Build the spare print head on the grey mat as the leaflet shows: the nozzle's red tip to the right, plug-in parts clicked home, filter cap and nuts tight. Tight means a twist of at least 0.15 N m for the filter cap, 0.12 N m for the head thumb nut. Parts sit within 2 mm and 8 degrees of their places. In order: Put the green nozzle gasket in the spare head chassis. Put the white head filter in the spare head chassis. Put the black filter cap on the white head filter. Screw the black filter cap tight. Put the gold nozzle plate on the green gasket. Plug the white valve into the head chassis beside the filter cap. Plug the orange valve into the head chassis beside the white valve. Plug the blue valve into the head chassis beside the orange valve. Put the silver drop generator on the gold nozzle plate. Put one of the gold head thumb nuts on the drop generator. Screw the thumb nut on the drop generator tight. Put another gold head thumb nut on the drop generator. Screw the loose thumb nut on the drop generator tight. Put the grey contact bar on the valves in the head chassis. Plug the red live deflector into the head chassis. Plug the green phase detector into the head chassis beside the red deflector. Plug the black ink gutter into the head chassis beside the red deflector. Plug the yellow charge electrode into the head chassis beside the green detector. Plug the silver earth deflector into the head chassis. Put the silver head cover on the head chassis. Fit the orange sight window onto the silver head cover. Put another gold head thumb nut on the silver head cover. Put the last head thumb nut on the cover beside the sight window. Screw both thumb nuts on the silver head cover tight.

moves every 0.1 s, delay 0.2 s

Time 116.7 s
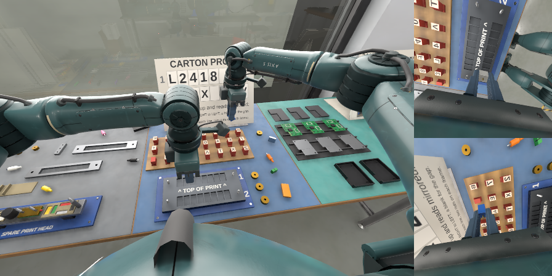C545 R525597375500600500514500401014e576536321 L491597312500600500514500401019e417545302 E492545

B499540500
B499540499
B500539499
B500539500
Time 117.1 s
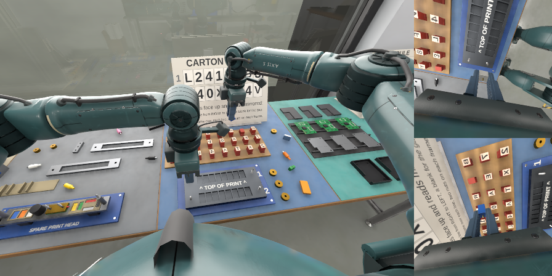C545 R525596375500600500514500401014e576536321 L491597312500600500514500401019e417545302 E492545

B500539500
B499539499
B499538499
B500538499
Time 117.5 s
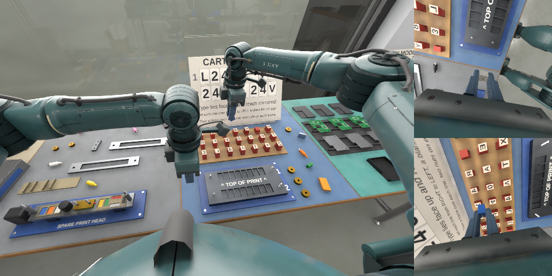C545 R525597375500600500514500401014e574536320 L491597312500600500514500401019e415545301 E492545

B500538500
B500538500
B499537499
B499536499
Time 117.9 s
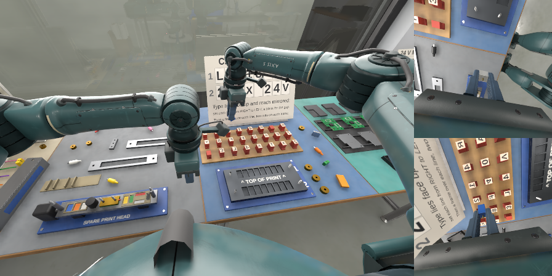C545 R525597375500600500514500401014e574536320 L491597312500600500514500401019e415545301 E492545

B500535500
B500533500
B500532499
B500531499
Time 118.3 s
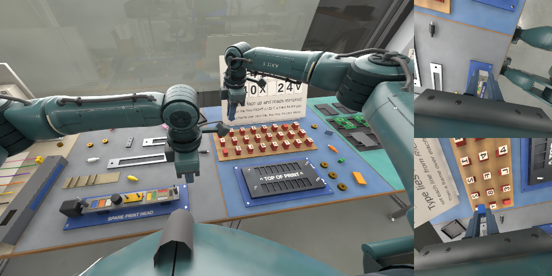C545 R525597375500600500514500401014e576536321 L491597312500600500514500401019e417545302 E492545

B500530500
B499529500
B499527500
B500525499
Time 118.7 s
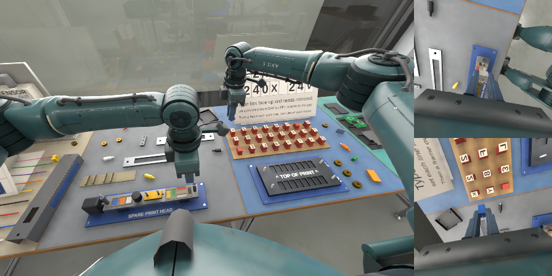C545 R525597375500600500514500401014e574536320 L491597312500600500514500401019e415545301 E492545

B500524499
B500522500
B500520500
B500518500
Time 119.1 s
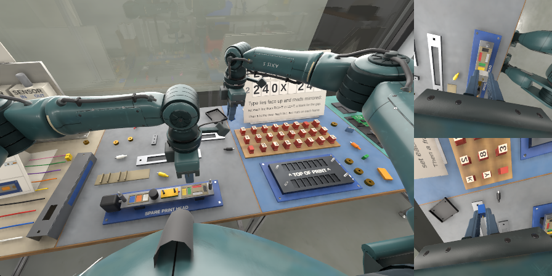C545 R525597375500600500514500401014e575536321 L491597312500600500514500401019e416545301 E492545

B499516500
B499515500
B500513499
B500510499
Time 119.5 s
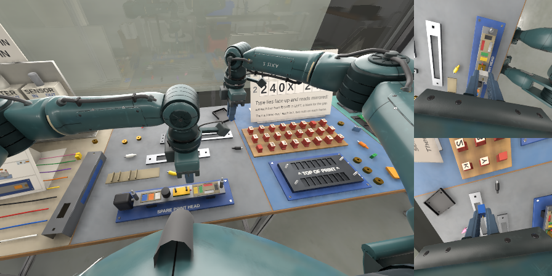C545 R525597375500600500514500401014e576536321 L491597312500600500514500401019e417545302 E492545

B500508500
B500506500
B500504500
B500502500
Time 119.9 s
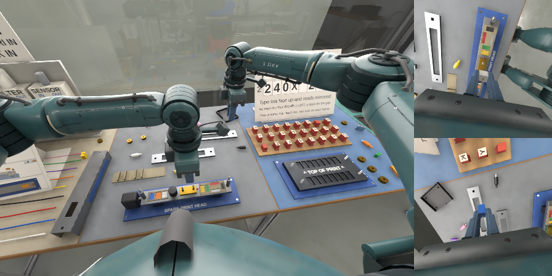C545 R525597375500600500514500401014e576536321 L491597312500600500514500401019e416545302 E492545

hold
hold
L486499498
L471499496500499500500
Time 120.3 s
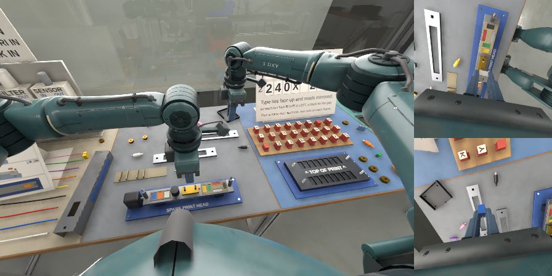C545 R525597375500600500514500401014e576536321 L491597312500600500514500401019e417545302 E492545

L463502495
L464507494500499500500
L474514496500499500500
L485520498
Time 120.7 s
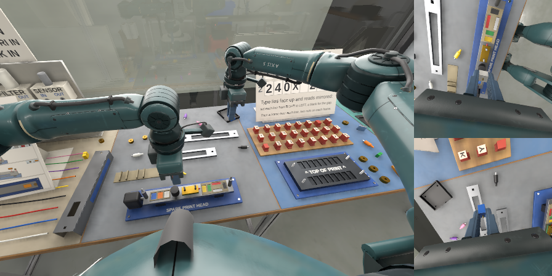C545 R525597375500600500514500401014e576536321 L478597310500600500515500401019e403546295 E492545

L494521499
L499518499
L500512500
L500505500
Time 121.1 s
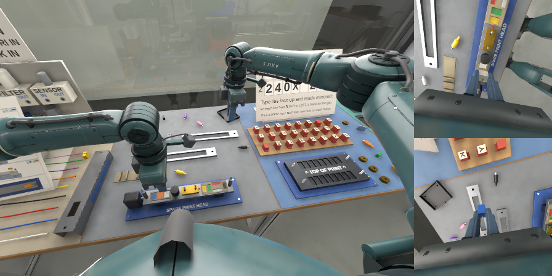C545 R525597375500600500514500401014e576536321 L472606309500600500516500401019e399551292 E492545

L500502500
hold
hold
hold
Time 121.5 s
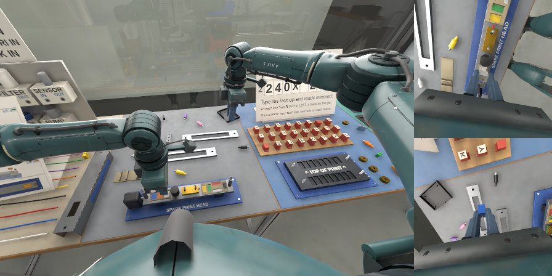C545 R525597375500600500514500401014e576536321 L472608309500600500516500401019e399551292 E492545

hold
L500505500
L500510501
L500512501
L500510500
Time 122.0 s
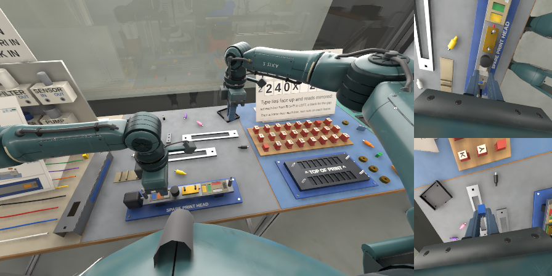C545 R525597375500600500514500401014e576536321 L472611309500600500516500401019e400553291 E492545

L500506499
L500503500
hold
hold
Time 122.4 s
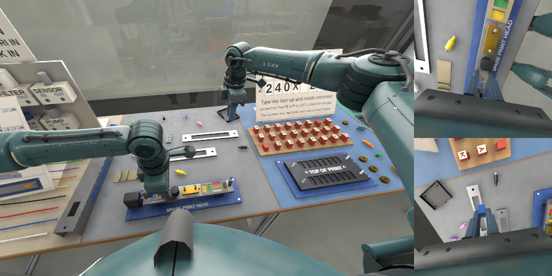C545 R525597375500600500514500401014e576536321 L472613309500600500516500401019e400554291 E492545

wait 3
L501501500
L501502500
L500503500
L500503500
L500504500
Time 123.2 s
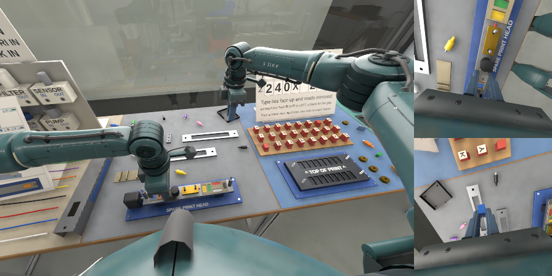C545 R525597375500600500514500401014e576536321 L472614309500600500516500401019e400555291 E492545

L500505500
L500507500
L500510500
L500512500
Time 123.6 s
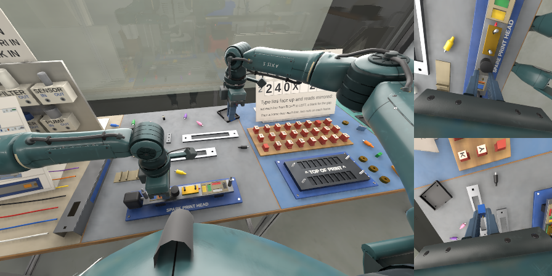C545 R525596376500600500514500401014e576536321 L472615310500600500516500401019e400555291 E492545

L500514500
L500514500
L500513500
L500510500
L500505500e499499500
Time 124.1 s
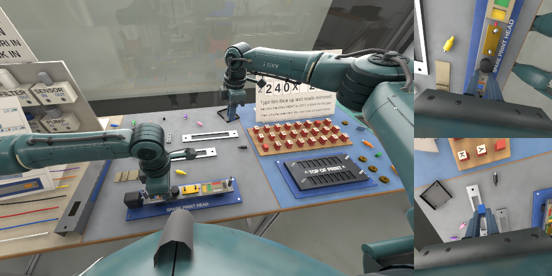C545 R525597376500600500514500401014e576536321 L472615310500600500516501401019e400555292 E492545

L500502500
L500499500
L500498500
hold
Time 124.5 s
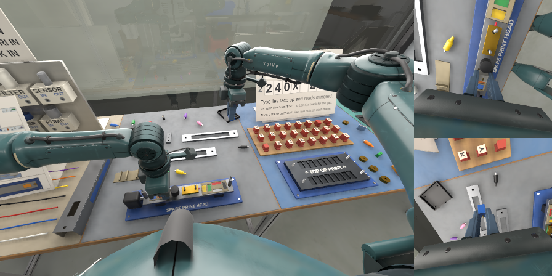C545 R525596375500600500514500401014e576536321 L472615309500600500516500401019e400554291 E492545

hold
L500500500
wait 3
L500500500500500500510
L500500500500500500508
hold
hold
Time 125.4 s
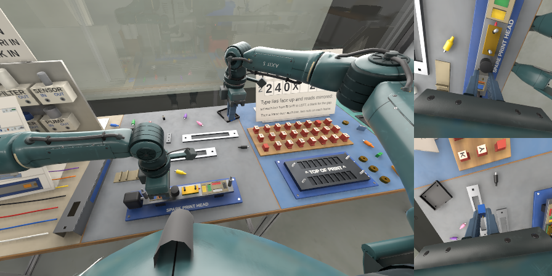C545 R525596375500600500514500401014e576536321 L472615309500600500516500401027e400554291 E492545

L500494500
L500479500499499500500
L496466499499494500500
L489461498500482500500
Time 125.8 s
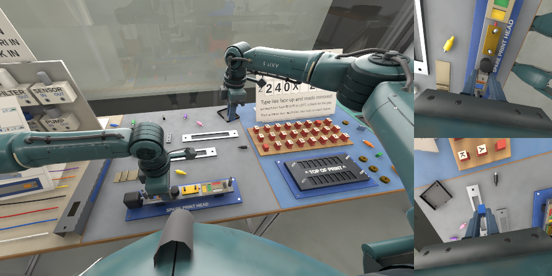C545 R525596375500600500514500401014e576536321 L472613309500600500516500401027e400552292 E492545

L475466497500472500500
L454480494500467500500
L439491491500465500503
L434495490500465500500
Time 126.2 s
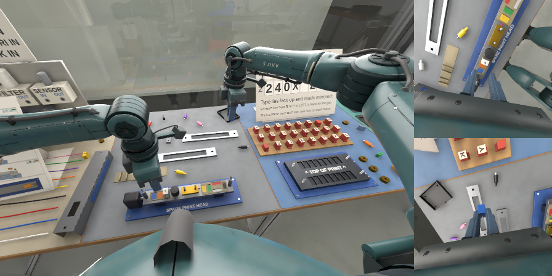C545 R525597375500600500514500401014e576536321 L464597308500600500546500411027e389546283 E492545

L434495490499465501500e462492440
L434494490499465501500e470490439
L434495491500465501500
L434497490500465500500
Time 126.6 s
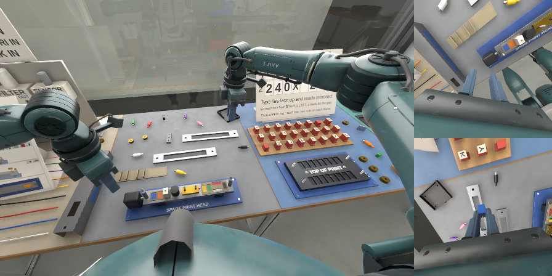C545 R525596375500600500514500401014e576536321 L435594304500600500586500449030e372543257 E492545

L433500490500464500503
L433504491499464501500
L435509491499465501500
L435513491500465501500
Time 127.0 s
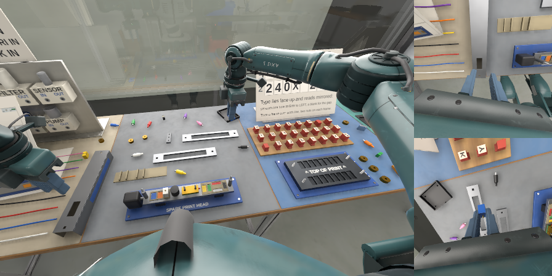C545 R525596375500600500514500401014e576536321 L401594299501600500600499508033e367541232 E492545

L435516491500464501500
L436517491500465501500
L436517491500465501503
L436517491500465501500
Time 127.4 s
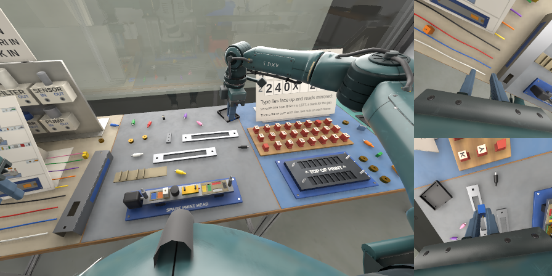C545 R525596375500600500514500401014e576536321 L375599295501600500584499554033e368540220 E492545

L437517491500465501500
L444517493500468501500
L456517495500475501500
L475518498500486501500
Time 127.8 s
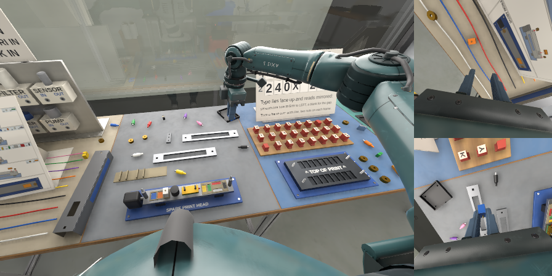C545 R525596375500600500514500401014e576536321 L344608290501600500539500592036e368541220 E492545

L491517500
L498512501
L499505501500500500500
hold
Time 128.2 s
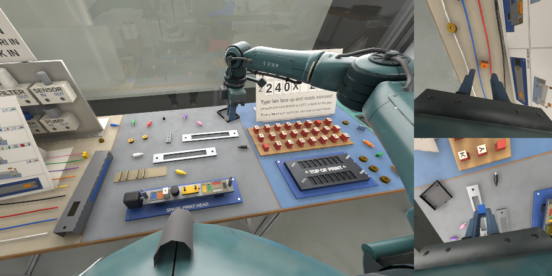C545 R525596375500600500514500401014e576536321 L337614289500600500527500596036e367542223 E492545

hold
L501500501
hold
hold
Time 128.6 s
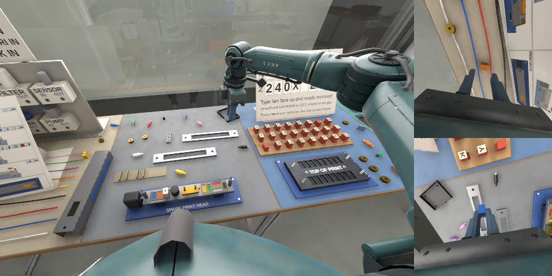C545 R525596375500600500514500401014e576536321 L337615290500600500526500596036e367542224 E492545

L499512502500496500500
L497523503500492501500
L497524502500494501500
L499520501501498500500
L500511500
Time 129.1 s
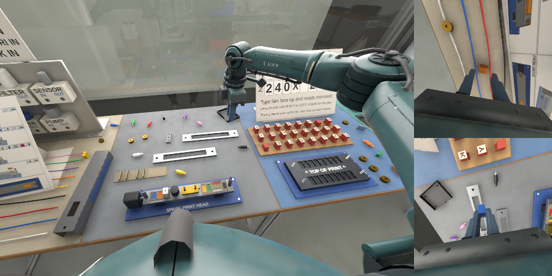C545 R525596375500600500514500401014e576536321 L336621290500600500519500598036e367544227 E492545

hold
hold
L500500499500500500464
hold
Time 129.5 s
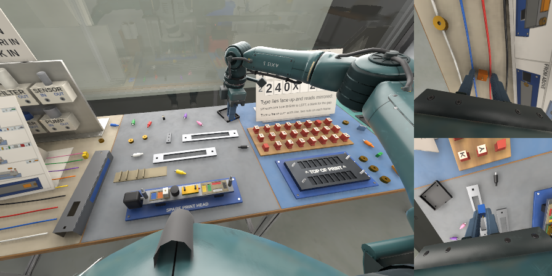C545 R525596375500600500514500401014e576536321 L336625291500600500519500598036e367544227 E492545

hold
hold
hold
hold
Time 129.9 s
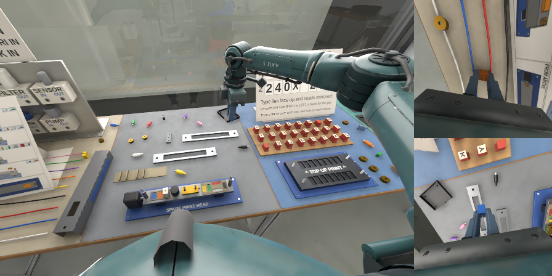C545 R525596375500600500514500401014e576536321 L336625290500600500519500598019e367544227 E492545

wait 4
L500486500
L500470501500502500500
L502460502500510500500
L509460506499519500500
L525470516499527500500
